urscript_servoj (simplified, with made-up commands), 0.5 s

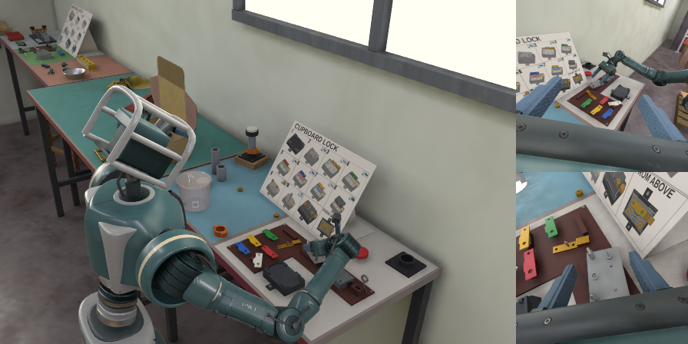R joints 48 21 -30 74 -97 76 -54, 587 -73 54, 17 80 -57, 98 -21 -1, 75. L joints 3 46 61 134 -58 86 -19, 290 301 324, 59 -79 -16, -80 -58 -12, 110. Torso joints 407. Base. Camera -264 -1075 1024, 46 75 -48, 86 -51 2
right: servoj([0.8320, 0.3713, -0.5179, 1.2866, -1.6970, 1.3320, -0.9491])
right: rq_move(81)
left: servoj([0.0507, 0.8046, 1.0666, 2.3366, -1.0080, 1.4989, -0.3283])
left: rq_move(0)
set_torso([0.407])
set_base([0.000, 0.000, 0.0000])

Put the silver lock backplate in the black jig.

right: servoj([0.8035, 0.3480, -0.5090, 1.2521, -1.7199, 1.3179, -1.0032])
left: servoj([0.0497, 0.8024, 1.0667, 2.3372, -1.0086, 1.4997, -0.3297])
